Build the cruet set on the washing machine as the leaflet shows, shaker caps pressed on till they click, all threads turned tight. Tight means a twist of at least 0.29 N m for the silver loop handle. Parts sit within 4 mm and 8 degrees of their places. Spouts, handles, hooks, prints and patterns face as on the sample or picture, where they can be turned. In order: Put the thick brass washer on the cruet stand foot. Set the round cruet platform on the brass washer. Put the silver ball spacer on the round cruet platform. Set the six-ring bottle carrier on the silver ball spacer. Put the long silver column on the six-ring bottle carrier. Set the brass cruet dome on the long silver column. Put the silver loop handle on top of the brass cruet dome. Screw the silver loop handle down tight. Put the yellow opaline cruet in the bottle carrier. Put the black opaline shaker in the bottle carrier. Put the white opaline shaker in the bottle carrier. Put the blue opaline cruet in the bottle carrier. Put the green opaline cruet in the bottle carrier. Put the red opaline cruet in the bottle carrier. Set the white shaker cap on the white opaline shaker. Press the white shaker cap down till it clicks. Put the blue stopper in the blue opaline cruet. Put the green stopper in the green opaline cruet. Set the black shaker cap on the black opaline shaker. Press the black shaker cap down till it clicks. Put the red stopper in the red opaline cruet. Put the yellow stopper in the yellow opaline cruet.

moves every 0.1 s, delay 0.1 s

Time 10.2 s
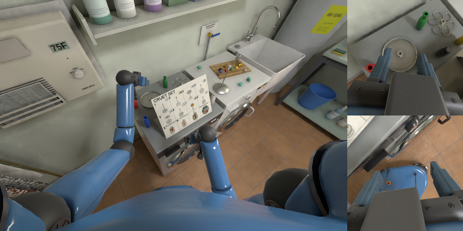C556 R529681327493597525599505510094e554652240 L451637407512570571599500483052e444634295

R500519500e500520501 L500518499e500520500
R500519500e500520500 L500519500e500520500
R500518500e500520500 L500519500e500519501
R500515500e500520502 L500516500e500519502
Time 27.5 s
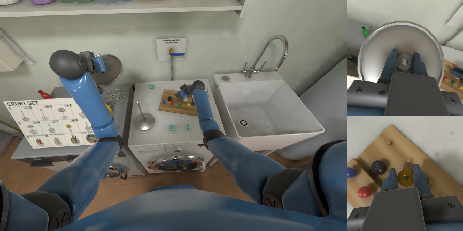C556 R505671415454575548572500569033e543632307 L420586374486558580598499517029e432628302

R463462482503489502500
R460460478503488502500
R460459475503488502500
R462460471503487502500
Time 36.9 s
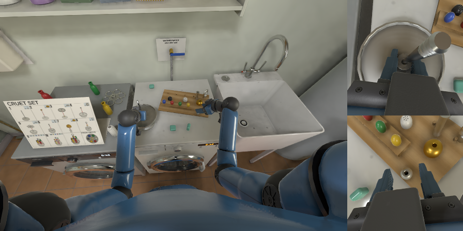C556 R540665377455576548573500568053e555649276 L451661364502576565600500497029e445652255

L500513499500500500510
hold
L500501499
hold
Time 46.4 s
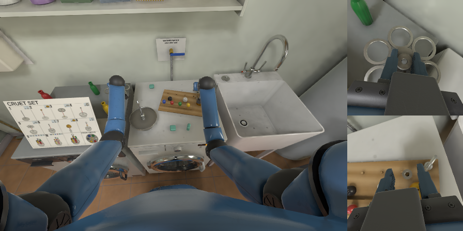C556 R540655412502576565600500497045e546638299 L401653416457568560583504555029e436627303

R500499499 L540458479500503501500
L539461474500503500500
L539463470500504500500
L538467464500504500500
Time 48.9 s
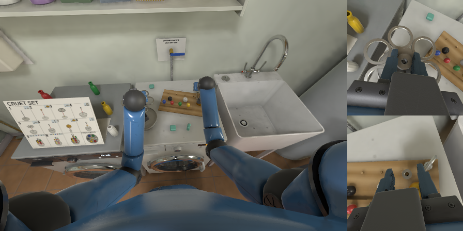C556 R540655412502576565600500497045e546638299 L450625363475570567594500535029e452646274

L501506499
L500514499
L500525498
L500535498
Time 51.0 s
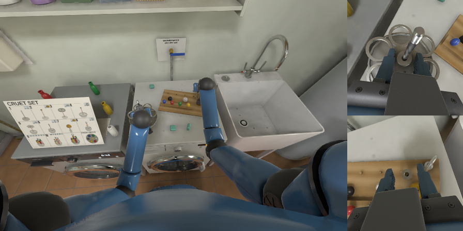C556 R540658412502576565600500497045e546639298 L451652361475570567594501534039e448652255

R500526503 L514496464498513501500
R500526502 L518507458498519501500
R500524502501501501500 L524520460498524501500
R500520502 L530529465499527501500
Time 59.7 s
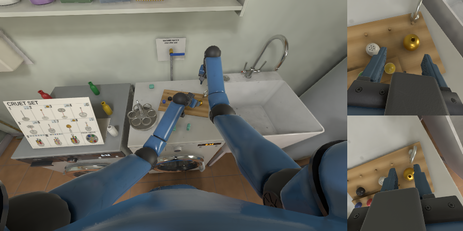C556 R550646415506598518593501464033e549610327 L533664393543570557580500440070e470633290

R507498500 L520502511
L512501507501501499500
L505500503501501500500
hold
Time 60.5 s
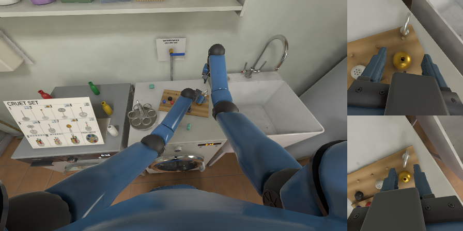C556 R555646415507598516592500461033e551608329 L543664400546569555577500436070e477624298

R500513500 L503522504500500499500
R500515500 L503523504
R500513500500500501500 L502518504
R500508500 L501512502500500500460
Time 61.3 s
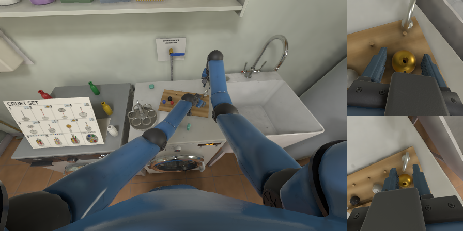C556 R555653415506599516592500461030e551610327 L545677402546569556577500436061e479619302

L500500500500500500460
L500500500499500500490
L500500500499500500490
L500500500500500500490
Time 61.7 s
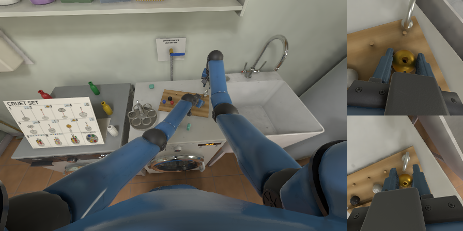C556 R555653415506599516592500461030e551610327 L545677402546569555577499436046e479618302

hold
hold
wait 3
L500499500
L499493500
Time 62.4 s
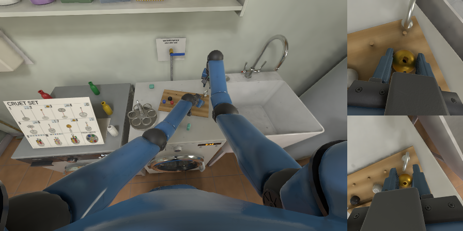C556 R555653415506599516592500461030e551610327 L545677402546569555577500436046e479619302

R500500500 L496485501500499500500
L487479504500498500500
L477475507500497500500
L465471509500495499500
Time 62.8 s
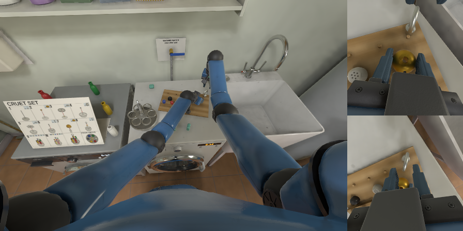C556 R554654415506599516592500461030e551610327 L541670403545569556578499438046e477621301

L456470509500494499500
L450470506500493499500
L448470502500493500500
L448470496500493500500
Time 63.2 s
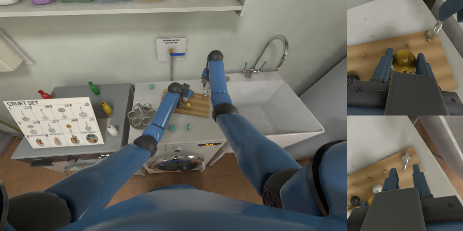C556 R555654415506599516592500461030e551610327 L521657406540569560584498445046e469627298

L448470492500492500500
L448471488500492500500
L449472484500493500500
L450474480500493500500
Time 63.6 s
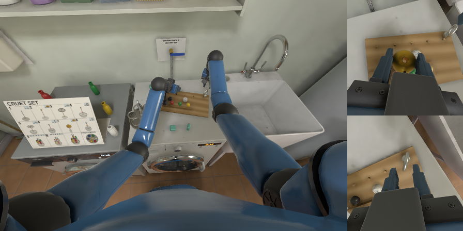C556 R555654415506599516592500461030e551610327 L498644402533569564589498455046e460634294

L451474476500492500500
L453475473500492501500
L455476469500492501500
L457478466499492500500
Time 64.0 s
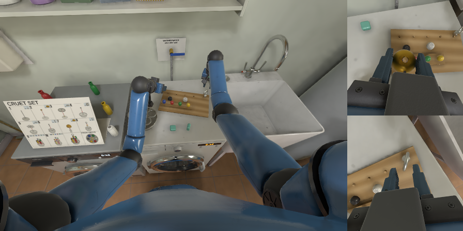C556 R555654415506599516592500461030e551610327 L477633391525569568594499466046e452639288

L458480463499493500500
L462482462500493501500
L467484463500493501500
L473488468500494500500
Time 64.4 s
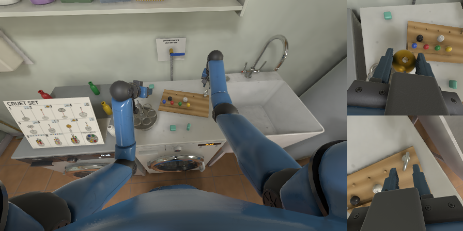C556 R555654415506599516592500461030e551610327 L459624374517569570597499477046e447643281

L480494473500495500500
L487500482
L493505490499498501500
hold
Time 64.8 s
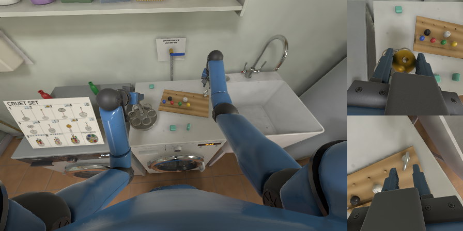C556 R555653415506599516592500461030e551610327 L451622364513569571598500483046e444646275

L500501499
hold
hold
L500503500
L500507500
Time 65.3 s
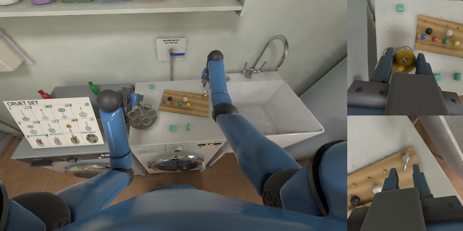C556 R555654415506599516592500461030e551610327 L451623363512570571599500483046e444646274

L500510500
L500511500
L500515499
L500518499
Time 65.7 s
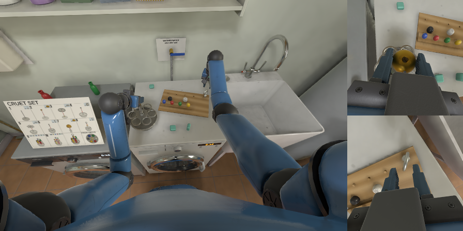C556 R555654415506599516592500461030e551610327 L451627363512570571599500483046e444648270

L500516500
L500510500499500500511
L500505499
hold
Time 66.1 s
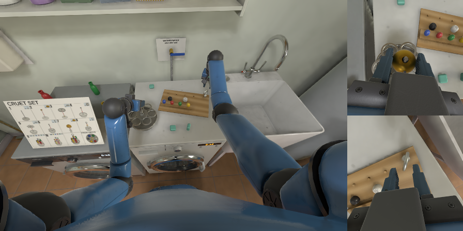C556 R555653415506599516592500461030e551610327 L451634363512570570599500483046e444649266

hold
L500500500
hold
hold
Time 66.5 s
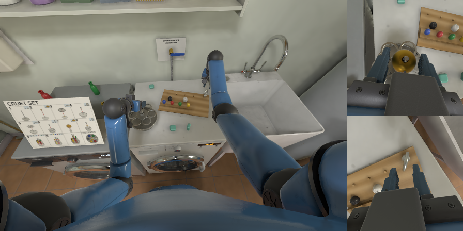C556 R555654415506599516592500461030e551610327 L451634363512570570599500483057e444649265

hold
R501505501501504499500 L499494496
R501511501502509498500 L498489490
R501516501503512498500 L498492485
R501519502504514498500 L498500479498500500500
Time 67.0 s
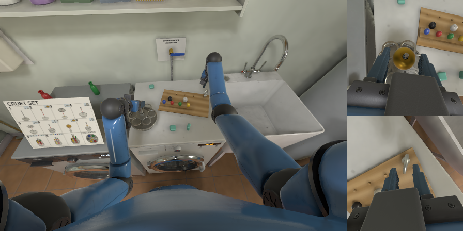C556 R555657416510598517588500453030e550610327 L450632360512570570599500483057e444649265

R502520502504515497500 L497514472496499499500
R501520502504515497500 L497527465494498499500
R501519501504514497500 L498536459492497500500
R502517501503512498500 L499540456491497501500
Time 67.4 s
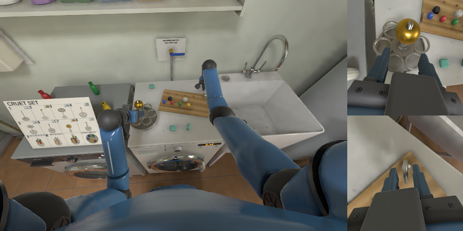C556 R555666417518596520575500434030e548612325 L449640347511575565599498486057e444652255

R501514501502507499500 L500542455490498501500
R501510500501503499470 L501542456490498501500
R500506500 L501541459490498502500
L501537463491498502500
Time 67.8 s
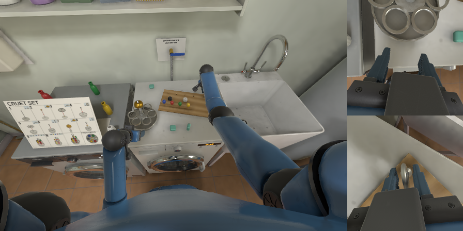C556 R556672417522596520568500427030e547612326 L450658328507584554599498490057e444652231

L500531469492499502500
L500526475493500502500
L500518483495500501500
L500511489497500501500
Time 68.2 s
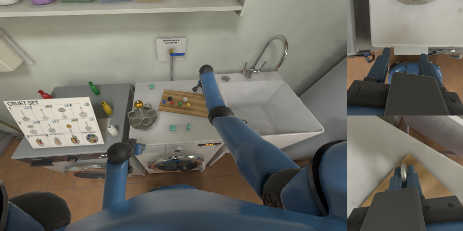C556 R556672417522596520568500427012e547612326 L450672315504590544600500491057e442650216

L500505494
hold
hold
R500499500
R500493499
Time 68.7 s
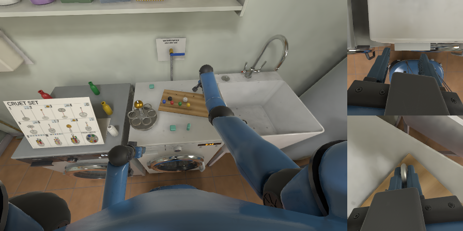C556 R556672417522596520568500427012e547612326 L450674313504590543600500491057e442649213

R500486497
R500480490
R500477482
R499479477
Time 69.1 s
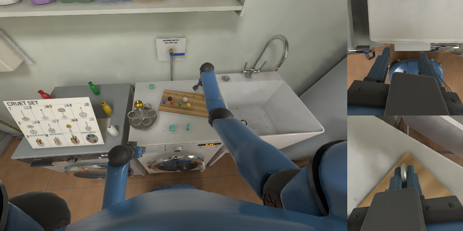C556 R556667415521596520568500427012e547615323 L450674313504590543600500491057e442649213

R499484477
R500489482
R500493487
hold
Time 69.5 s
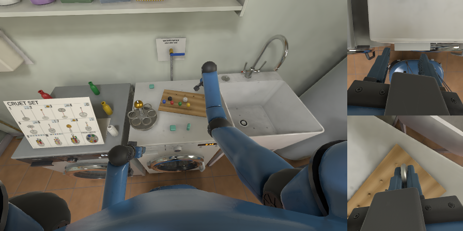C556 R556660407521595521569500427012e547623317 L450673313504590543600500491057e442649214

R499499498
hold
hold
hold
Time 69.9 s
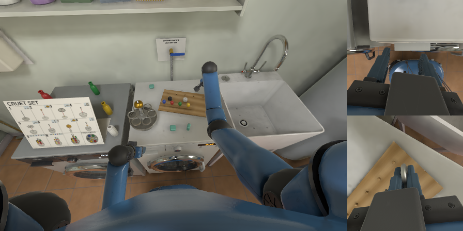C556 R556659405522596520568500427012e547624316 L450673313504590543600500491057e442649213

R501496500e500497500 L500497500e500497500
R501490500e500491500 L500491500e500492500
R500484499e500485500 L500485500e500485500
R499480499e500481500 L500480499e500481500
R500476499e500479501 L500476499e500480501
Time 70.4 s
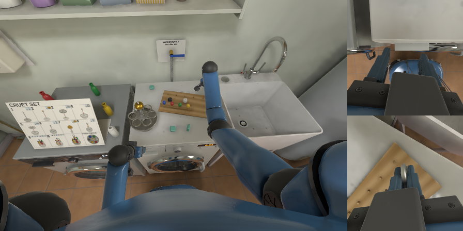C556 R556659405522596520568500427012e547624316 L450673313504590543600500491057e442649213

R500474500e500478501 L500475499e500480502
R500475500e500479501 L500476500e500480502
R500478500e500479500 L500478500e500480501
R500481500e500480500 L500481500e500480500
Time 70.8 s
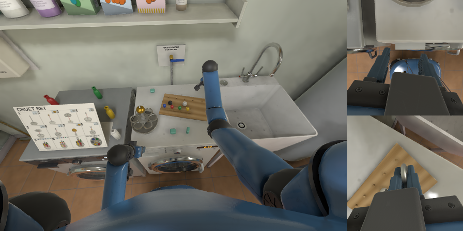C556 R556657405522596520568500427012e547624316 L450672313504590543600500491057e442649214

R500481499e500480500 L500481500e500480500
R500479499e500480500 L500480500e500480500
R500478499e500480500 L500479500e500480500
R500478500e500480500 L500479499e500480500
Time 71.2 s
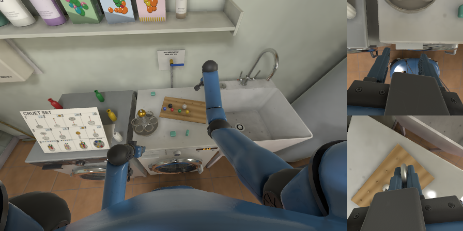C556 R556657405522596520568500427012e547624316 L450672313504590543600500491057e442649214

R500481500e500480500 L500481499e500480499
R500480500e500480500 L500481500e500480500
R500480499e500480500 L500481500e500480500
R500479499e500480500 L500480500e500480500
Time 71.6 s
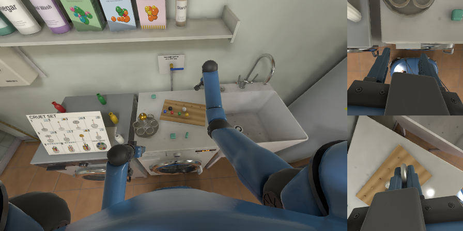C556 R556657405522596520568500427012e547624316 L450672313504590543600500491057e442649214

R500480499e500480500 L500480499e500480500
R500480500e500480500 L500481499e500480500
R499483500e500481499 L500484500e500480498
R499488500e500484499 L500488500e500482498
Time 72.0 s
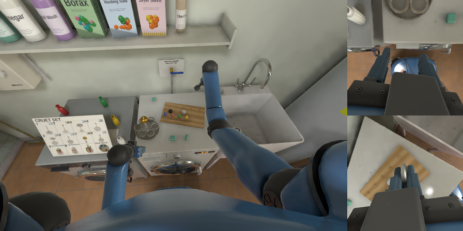C556 R556657405522596520568500427012e547624316 L450672313504590543600500491057e442649214

R500495499e500492499 Le500490498
hold
hold
hold
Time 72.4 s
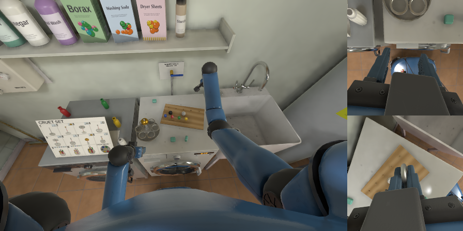C556 R556659405522596520568500427012e547624316 L450674313504590543600500491057e442649213

hold
R492498500500498500500
R482498500500497500500
R469498498500494500500
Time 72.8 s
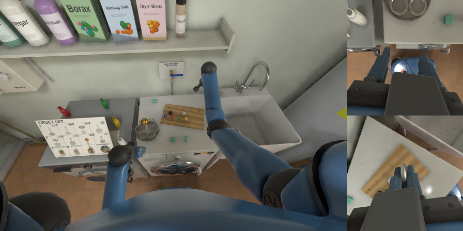C556 R553659405521596521570500428012e547624316 L450674313504590543600500491057e441649213

R458499497500492500500
R447499495500490500500
R441498492500489500500
R440499489500488501500
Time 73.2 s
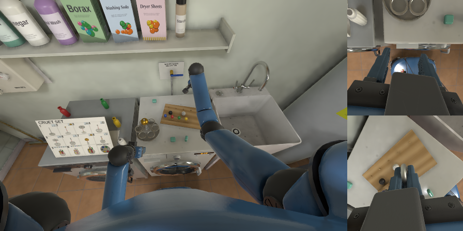C556 R534659403518596523578500438012e539625314 L450674313504590543600500491057e441649213

R441499487500488501500
R442499484500488500500
R443499481500488500500
R443499479500488500500
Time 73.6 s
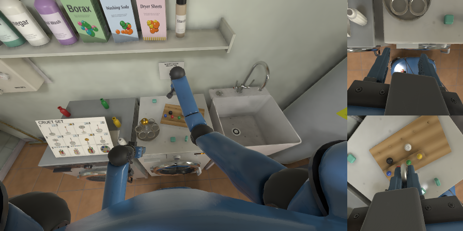C556 R507659397514596526589500453012e529626311 L450674313504590543600500491057e442649213

R444499477500488500500
R445499474500488501500
R446499472500488501500
R448499469500488500500
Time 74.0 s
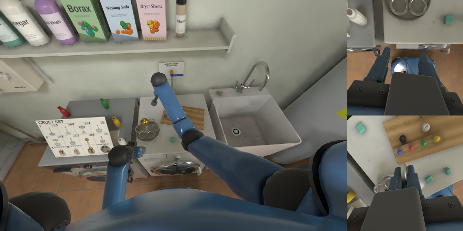C556 R483659386508596528596500471012e519627305 L450674313504590543600500491057e442649213

R450499467500488500500
R453499467499489500500
R457499468499490500500
R465501472500491501500
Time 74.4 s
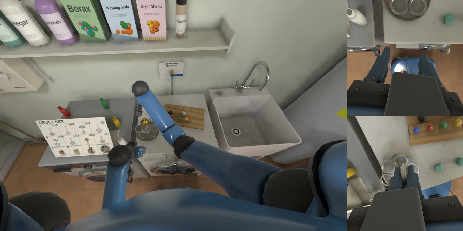C556 R461659372504596529599500488012e510627298 L450674313504590543600500491057e442649213

R474503477500493501500
R484505485500495500500
R492507492
R497505497
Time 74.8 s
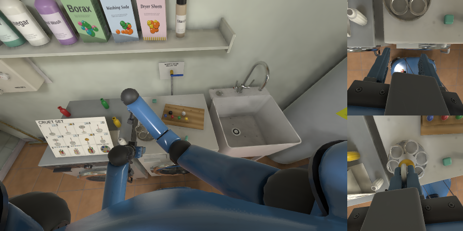C556 R451661363501596529600500497012e506628293 L450674313504590543600500491057e442649214

hold
hold
R501502500501500501500
R502505501
R501506500501499500500
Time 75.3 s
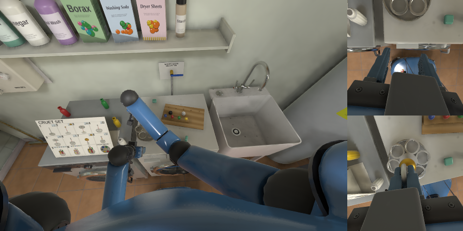C556 R450662362500595530600501497012e506629292 L450674313504590543600500491057e442649213

R500506500
R500506500500500500500
R501505500500502500500
R501502500500511500500
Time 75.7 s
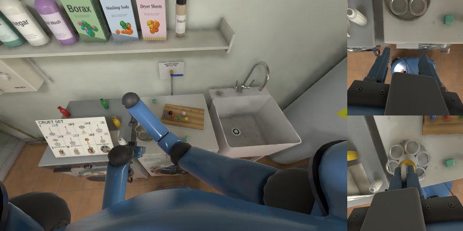C556 R451665363500595530600501498012e507629292 L450674313504590543600500491057e442649213

R501501500500521500500
R501501500500525500500
R501501500500525500500
R501501500500525500500
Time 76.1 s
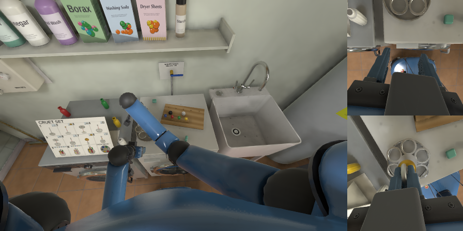C556 R451666363508595529596501472012e504627293 L450673313504590543600500491057e441649214

R501501500500526500500
R501501500500526500500
R500501500500523500500
R500501500500514500500
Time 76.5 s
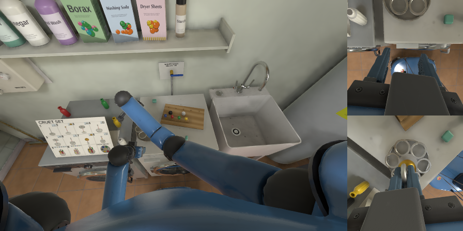C556 R452666363519595524578501437012e500621296 L450674313504590543600500491057e441649214

R500501500500505500500
hold
hold
R500501501500499500538
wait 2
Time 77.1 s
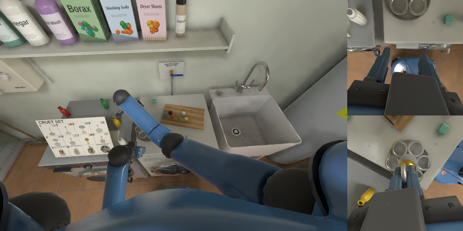C556 R452666363522595522569501428012e498619297 L450673313504590543600500491057e441649214

hold
hold
hold
hold
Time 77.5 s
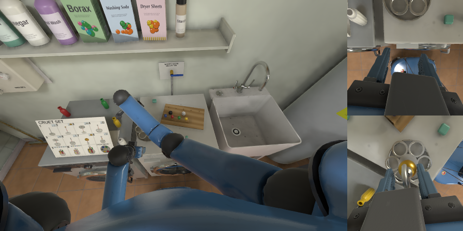C556 R452666363522595522569501428050e498619297 L450674313504590543600500491057e442649213

R500499499
hold
hold
hold
hold
